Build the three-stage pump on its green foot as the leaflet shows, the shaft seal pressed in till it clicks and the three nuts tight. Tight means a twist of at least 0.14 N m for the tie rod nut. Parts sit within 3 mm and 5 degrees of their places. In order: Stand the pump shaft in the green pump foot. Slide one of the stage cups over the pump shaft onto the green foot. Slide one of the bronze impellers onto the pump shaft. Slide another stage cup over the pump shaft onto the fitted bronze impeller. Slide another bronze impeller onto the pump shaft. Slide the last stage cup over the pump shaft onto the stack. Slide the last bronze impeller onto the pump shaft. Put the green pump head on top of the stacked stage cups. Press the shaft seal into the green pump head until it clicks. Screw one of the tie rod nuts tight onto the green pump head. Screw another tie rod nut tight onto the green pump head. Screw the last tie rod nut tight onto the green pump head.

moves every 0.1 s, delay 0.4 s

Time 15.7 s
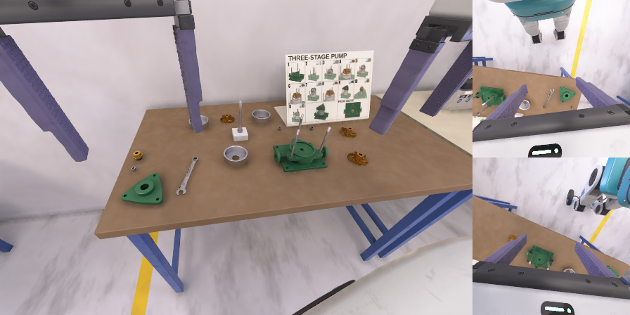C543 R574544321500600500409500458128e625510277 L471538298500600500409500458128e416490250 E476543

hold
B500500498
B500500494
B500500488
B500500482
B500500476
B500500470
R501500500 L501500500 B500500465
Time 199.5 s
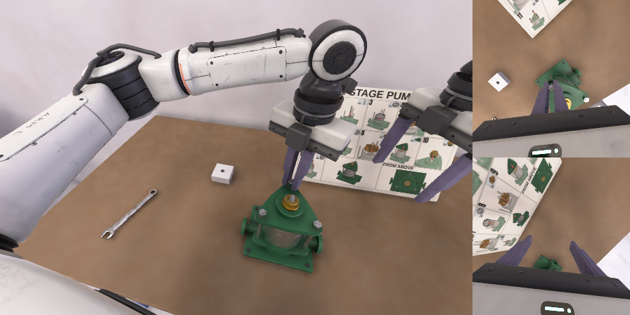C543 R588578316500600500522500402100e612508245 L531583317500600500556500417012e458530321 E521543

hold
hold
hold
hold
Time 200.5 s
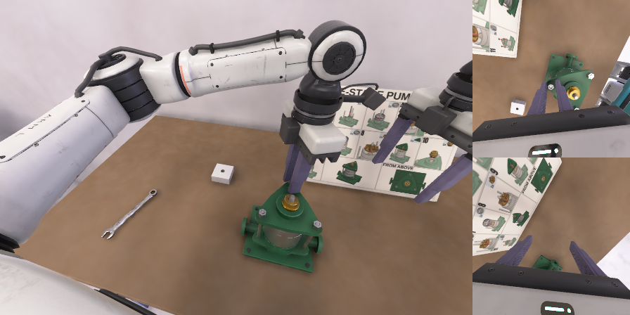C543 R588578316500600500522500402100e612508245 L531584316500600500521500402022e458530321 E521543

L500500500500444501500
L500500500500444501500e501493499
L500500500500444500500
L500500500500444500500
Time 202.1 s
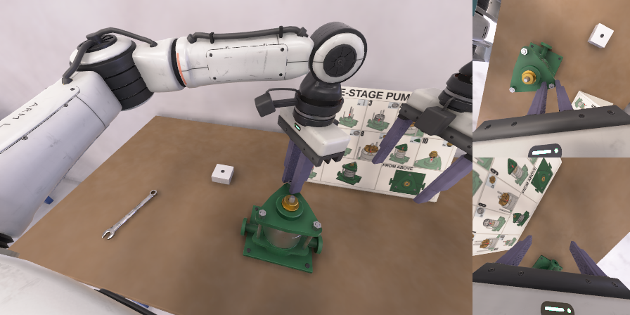C543 R588578316500600500522500402100e613508245 L531584316500600500450500586022e457524320 E521543

L500500500500444500500e500492498
L500500500500444500500
L500499500500448500478
L500500500500466500500
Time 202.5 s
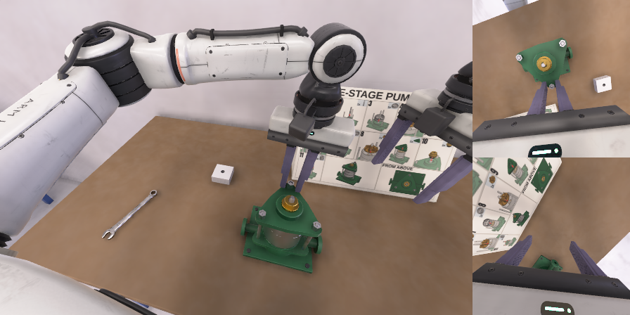C543 R588579316500600500522500402100e613508245 L531584316500600500402500517022e456522320 E521543

L500500500500486500500
hold
L500500500500499499500
hold
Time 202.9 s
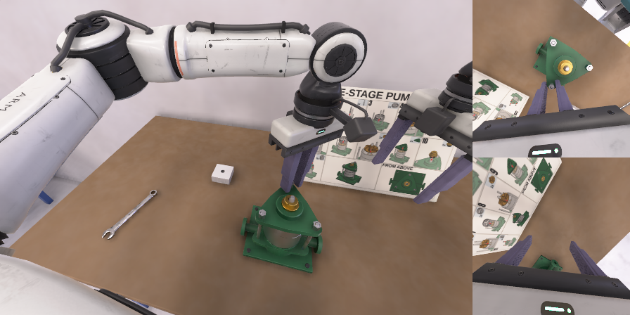C543 R588578316499600500522500402100e613508245 L531584316500600500419500442022e456519319 E521543

hold
hold
hold
L500500500500524500500
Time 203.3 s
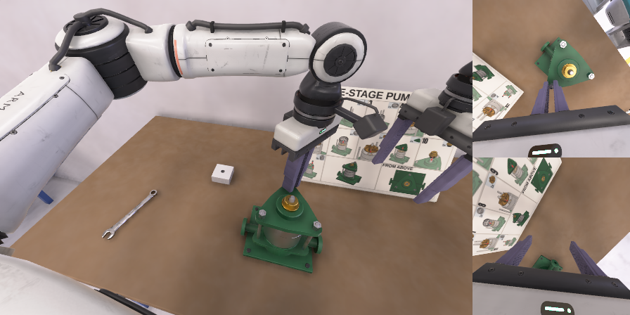C543 R588578316500600500522500402100e613508245 L531584316500600500423500436012e456519319 E521543

L500500500500549500500e501504501
L501500500500556500500
L501500500500556500500
L501500500500556500500e501505501
L501500500500556500500
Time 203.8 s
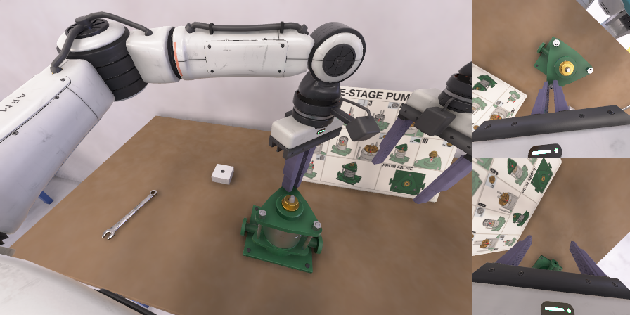C543 R588578316500600500522500402100e613508245 L531584316500600500405500469012e456520319 E521543

L501500500500556500500
L502500500500556500500
L502500500500556500500e501503500
L502500500500556499500
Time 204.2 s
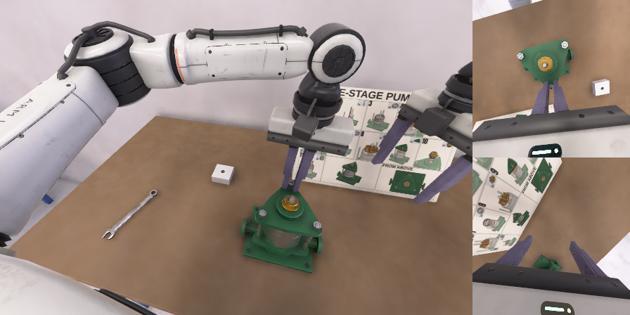C543 R588578316500600500522500402100e613508245 L531584316500600500414500552012e456523320 E521543

L502500500500557499500
L502500500500557500500e502502500
L502500499500556500500
L502500499500556499500
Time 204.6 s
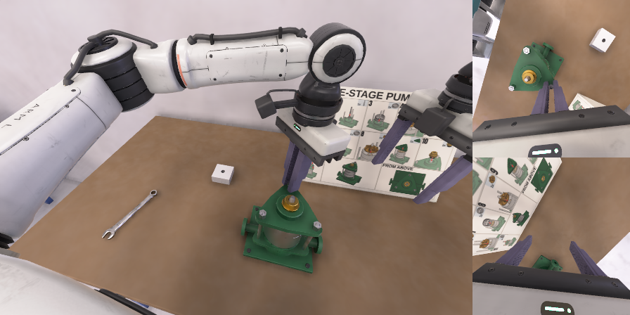C543 R588578316500600500522500402100e613508245 L531584317500600500484500599012e457525320 E521543

L502500499499556499500
L502500499499556500500e502502500
L502500498500557500500
L502500498500557499500
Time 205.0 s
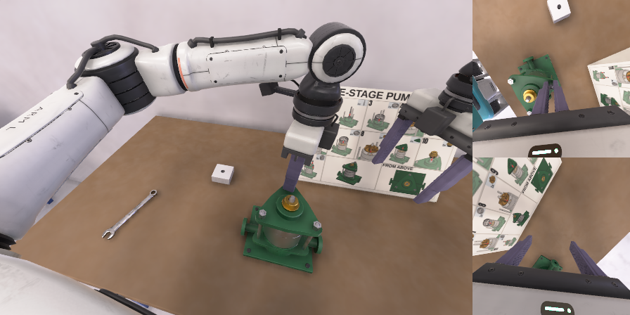C543 R588578316500600500522500402100e613508245 L531584317500600501565500576012e457527321 E521543

L501500498499556500500
L501500498499556500500e501502500
L501500498499557500500
L501500498499557500500
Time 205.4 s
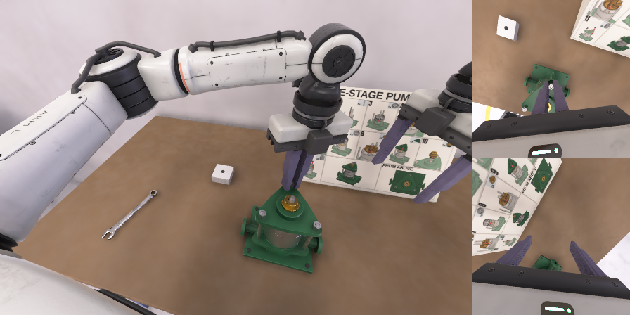C543 R588578316500600500522500402100e613508245 L531584317500600501600500499012e457529321 E521543

L500500498499556500500e501501500
L500500499499552500514
L500500499500534500510
L500500499500515500500
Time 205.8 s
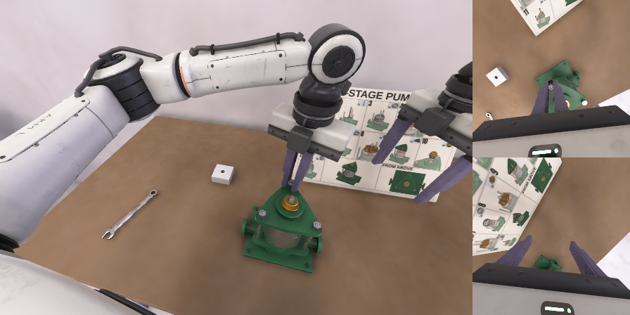C543 R588578316500600500522500402100e613508245 L531584317500600500564500423012e458531321 E521543

hold
hold
hold
hold
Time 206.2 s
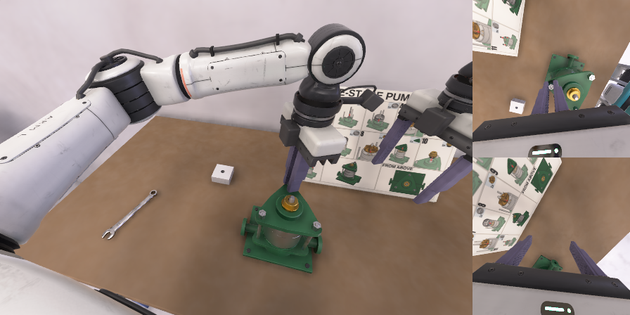C543 R588578316500600500522500402100e613508245 L531585316500600501516501401021e458531321 E521543

hold
L500500500500476500500
L500500500500452500500
L500500500500444500500e498497500
L500500500500444500500
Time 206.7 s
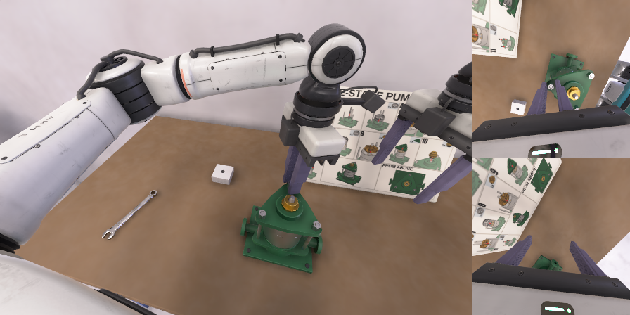C543 R588578316500600500522500402100e613508245 L531585316500600500516500401022e458531321 E521543

L500500500500444500500e498496500
L500500500500444500500
L500500500500444500500
L500500500500444500500e499494499
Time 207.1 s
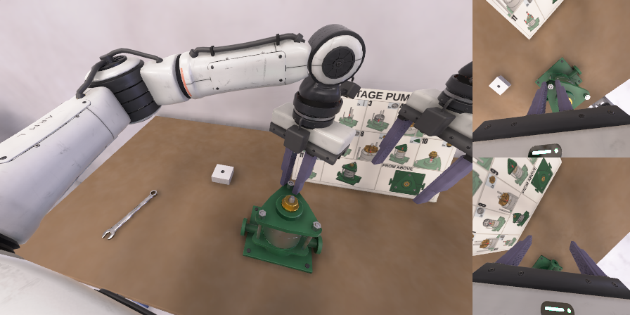C543 R588579316500600500522500402100e613508245 L531585316500600500581500442022e457531321 E521543

L500500500500444500500
L500500501500444500500
L500500500500444500500
L500500500500444500500e501494499
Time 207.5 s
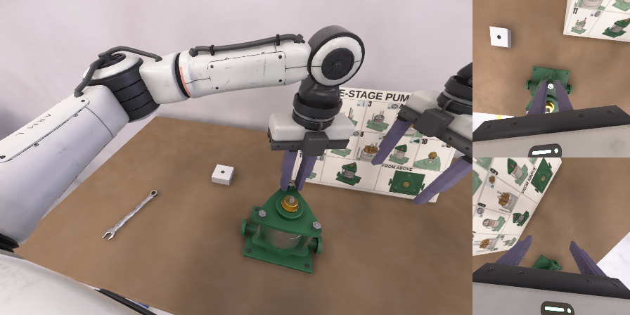C543 R588579316500600500522500402100e613508245 L531585316500600500597500524022e457529321 E521543

L500500500500444500500
L500500500499444500500
L499500500499444500500
L499500500500444500500e500493499
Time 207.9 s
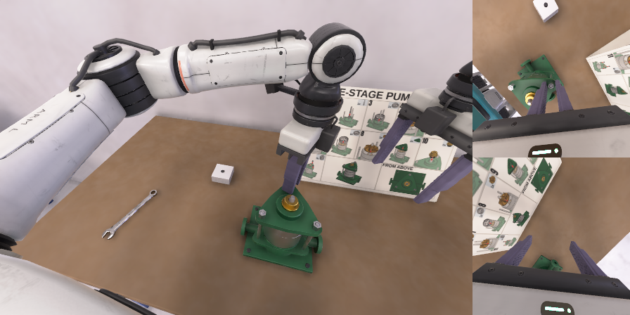C543 R588578316500600500522500402100e613508245 L531584316500600501544500590022e457527320 E521543

L500500500500444500500
L500500500500444500500
L500499500500444500500
L500500500500444500500e500493499
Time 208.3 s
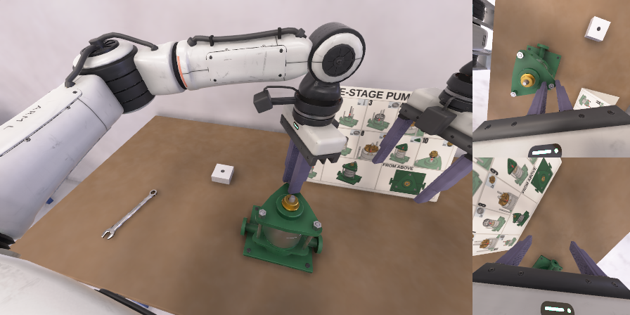C543 R588578316500600500522500402100e613508245 L531584316500600500460500592022e457525320 E521543

L500500500500444500500
L500500499499444500500
L500500500499444500500e500492498
L500500501500447500478
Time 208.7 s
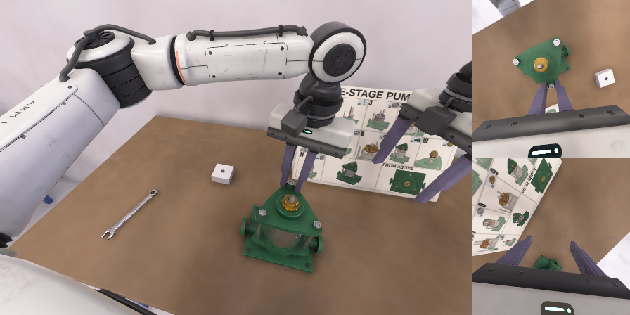C543 R588578316500600500522500402100e612508245 L531584317500600500404500529022e456523320 E521543

L501500499500466500500
L500500499500486500500
hold
hold
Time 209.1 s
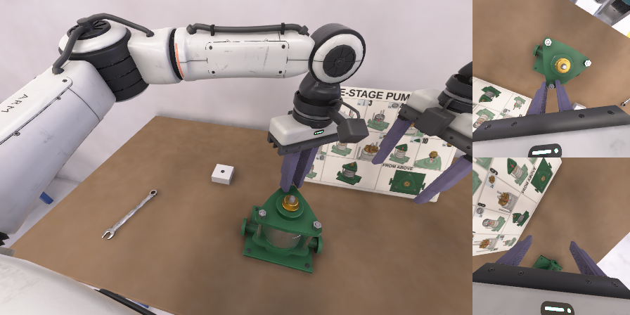C543 R588578316500600500522500402100e613508245 L531584317500600500415500448022e456520319 E521543

L500500501500500500500
hold
hold
hold
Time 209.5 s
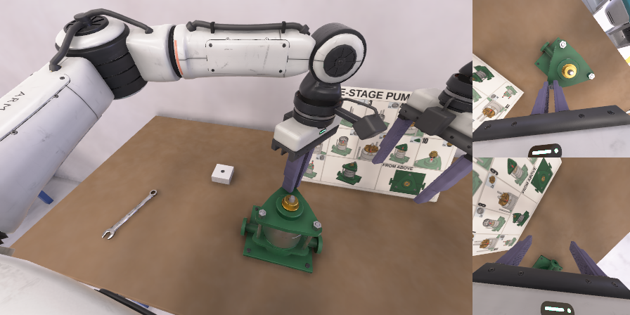C543 R588578316500600500522500402100e613508245 L531584316500600500422500437012e456519319 E521543

L500500501500524500500
L500500501500548500500
L500500501500555500500e500504501
L501500501500556500500
L501500501500557500500
L501500501500557499500
L502500501500557499500e500505501
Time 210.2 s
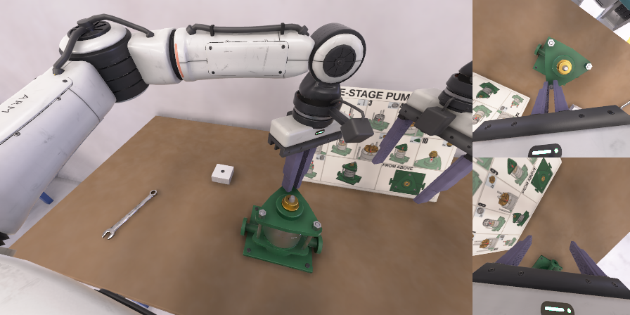C543 R588578316500600500522500402100e613508245 L531584316500600500402500479012e456521320 E521543

L502500501500556500500
L502500501500556500500
L502500500500557499500e502502500
L503500500500557499500
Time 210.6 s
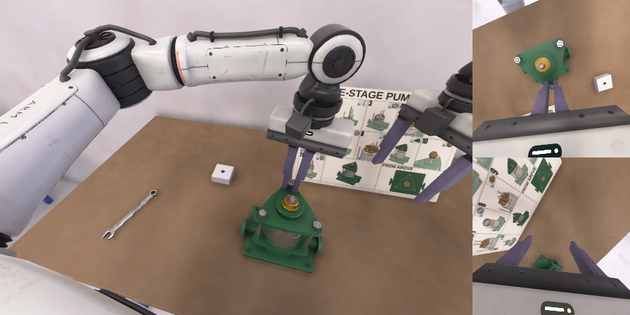C543 R588578316500600500522500402100e613508245 L531585316500600500421500561012e456524320 E521543

L503500500500557499500
L503500499500557499500
L503500499500557499500e499504501
L503500499500557499500
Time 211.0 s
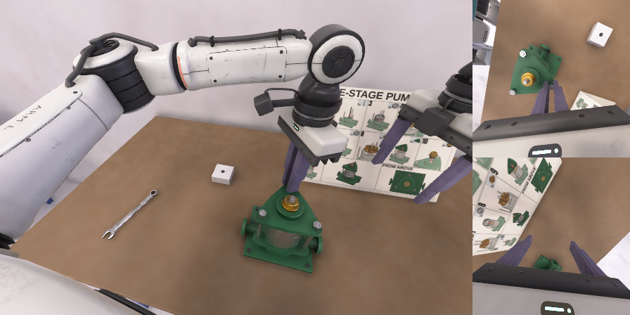C543 R588578316500600500522500402100e613508245 L531584317499600500494500600012e457526320 E521543

L502500498499557499500
L502500498499557499500e501502500
L502500498499557499500
L502500498499556500500
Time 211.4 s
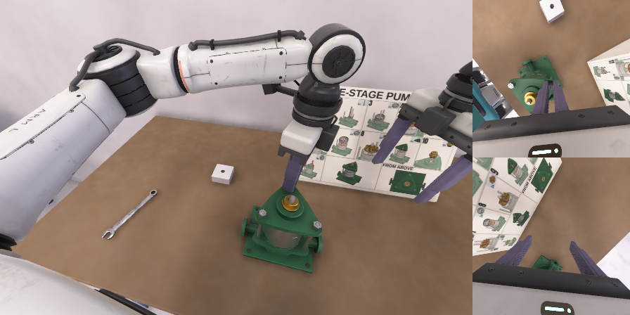C543 R588579316500600500522500402100e613508245 L531585317499600501572500569012e457529321 E521543

L501500498499557500500
L501500498499557499500e500501500
L501500498499556499500
L500500498500556500500
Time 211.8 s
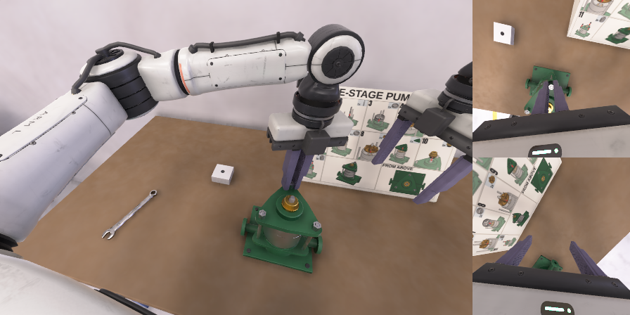C543 R588578316500600500522500402100e613508245 L531585317500600501599500490012e457530321 E521543

L500500498500553500515
L500500498499534500510
L500500499499514500500
L500500500500504500500
